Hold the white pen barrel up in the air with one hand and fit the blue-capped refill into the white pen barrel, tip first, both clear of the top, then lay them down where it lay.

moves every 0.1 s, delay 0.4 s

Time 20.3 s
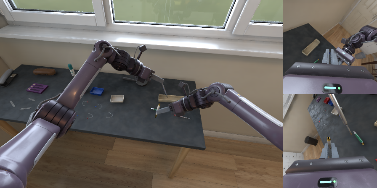C546 R520641355419557512548554569009e599584275 L524610376582557505533461414005e436587308

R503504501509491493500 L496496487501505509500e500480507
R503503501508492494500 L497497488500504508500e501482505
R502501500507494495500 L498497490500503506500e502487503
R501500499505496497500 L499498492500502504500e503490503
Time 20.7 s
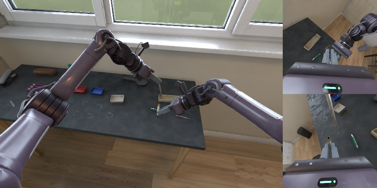C546 R521643356424565509542537583009e598580279 L521608372573568501532467411005e433579311

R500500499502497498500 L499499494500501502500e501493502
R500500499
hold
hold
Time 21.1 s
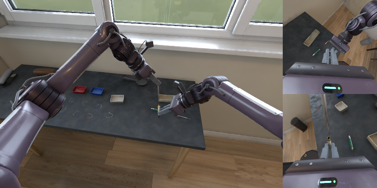C546 R522644356429570509535524591009e597577281 L520607368565576498530471409005e432573313

hold
hold
L500499498
L500499497
R500499498 L501499497
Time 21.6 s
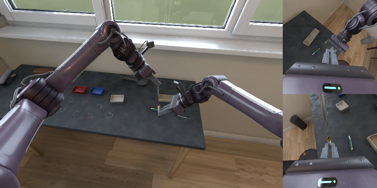C546 R522645356430571508533523592009e596576281 L520607368565576497530471409005e431571313

L500499498
hold
hold
L500500498
L501502498
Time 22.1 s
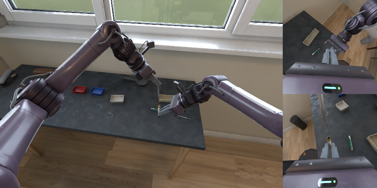C546 R523645356430571508533523592009e596576281 L520607367565576497530471409005e431571313

L501503498e501496501
L500504497e498495501
L500504497e499496501
L500504497501500500500e499497501
L500503497e499497501
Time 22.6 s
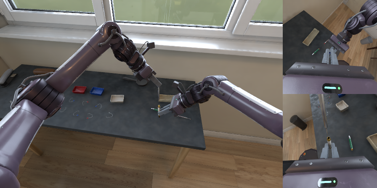C546 R523645356430571508533523592009e596576281 L520608367565576497530471409005e431572313

L500503497e501497502
L500504497e502498502
L500504497e501497502
L500504497e500497501
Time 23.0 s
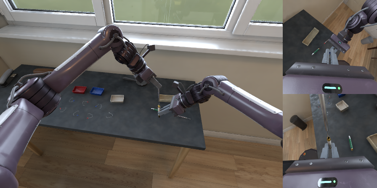C546 R522645356430571508533523592009e596576281 L521610367565576498530472409005e429570313

L500503497e502498502
L500503497500500501500e503498501
Le503497501
hold
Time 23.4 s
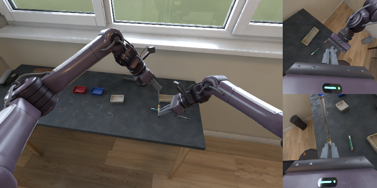C546 R522645356430571508533523592009e596576281 L521612366565576498530472409005e427570313

hold
hold
hold
hold
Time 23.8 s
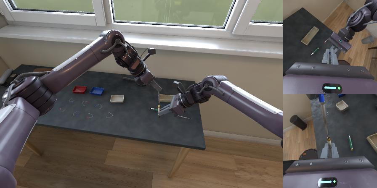C546 R522645356430571508533523592009e596576281 L521613365564577498530472409005e427569313

L499499499
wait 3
L500503498
L500507497e501500500
L501509496e499498500
L500508496e499499500
L500509495
L501512494
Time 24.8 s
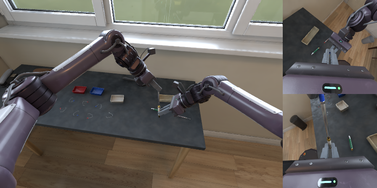C546 R522645356430571508533523592009e596576281 L521614366564577498530472409005e427569313

L501514495
L501515495
L501515495
L501514494
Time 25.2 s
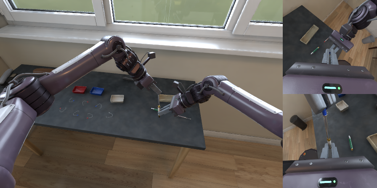C546 R522645356430571508533523591009e596576281 L521618364564577498530472409005e425570312

L501512494
L501511495
L500508496
L500505497
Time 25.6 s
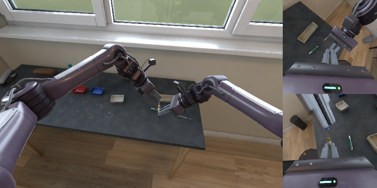C546 R523645356430571508533523591009e596576281 L522625363564577498530472409005e425573311

hold
hold
hold
L499501498500500500525
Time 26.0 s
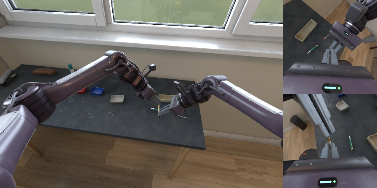C546 R522645356430571508533523592009e596576281 L522630361564577498530472409005e424575310

hold
R500498499
hold
hold
L500500499
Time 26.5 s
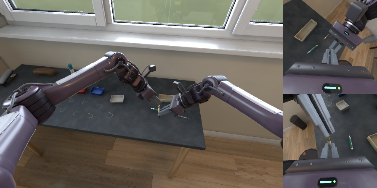C546 R522645356430571508533523591009e596576281 L522630361564577498530472409005e424576310

hold
hold
L497495499
L491488499
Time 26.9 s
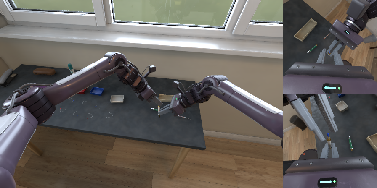C546 R523645357430571508533523592009e596576281 L522631361564577498530472409030e424576310

R500499498500501500500 L482480499
R499499498499503501500 L473474499
R499500499496507503500 L467471501
R499501500493511504500 L465473501
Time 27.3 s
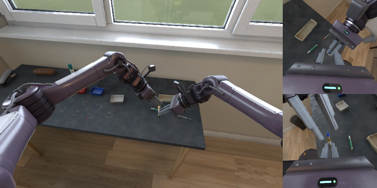C546 R523645356430571508533523592009e596576281 L521629361564577498530472409030e424576310

R499501500492513504500 L467476501
R499500499491515505500 L471478501e485483496
R500500500491515505500 L477484500e487482496
R500501500491515505500 L485489500e493487498
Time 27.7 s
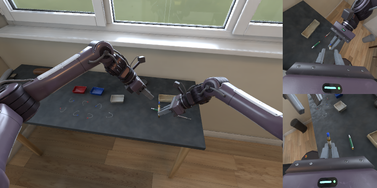C546 R523645356428569510539528588009e597578280 L509618362564577498530472409030e416571308

R499501500491515505500 L492494499e499493501
R500501500491515506500
R500501500491515506500
R500501499491515505500
